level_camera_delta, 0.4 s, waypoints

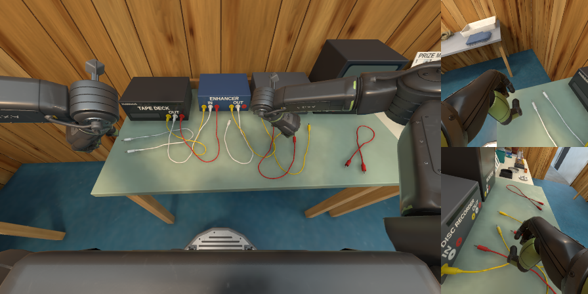R 245 448 422, 9 91 39, 97 1 -25, 7, tips 17 31 106, 18 63 108, 6 43 74, -10 40 66, -22 39 59. L -338 348 290, -7 92 39, 98 0 19, 7, tips 17 -31 106, 18 -63 108, 6 -44 74, -10 -40 66, -22 -39 60. Base. Head 0 54. Camera 1326, 0 81 59, 100 0 0

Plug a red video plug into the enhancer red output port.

R480520550501495500499t500500500i500500500m500500500r500501499l500500500 L500500500500500500499t500499500i500500499m500500500r500500500l500500500 B500500500 E499500
